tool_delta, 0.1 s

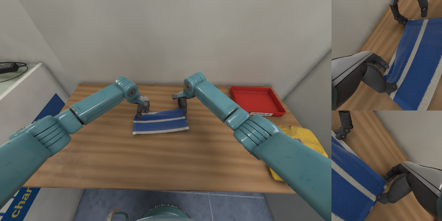R 91 549 468, 5 97 -26, -17 26 95, 52, tips 15 13 125, 21 80 125, 4 80 126. L -119 549 434, -8 97 -25, -32 -26 -91, 52, tips 15 -13 124, 21 -80 126, 4 -81 125. Base. Head 0 50. Camera 580, 0 77 64, 100 0 0

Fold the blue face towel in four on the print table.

R500503499t500499500i500500500m500500500 L500498499t500500500i500500500m500500500 B500500500
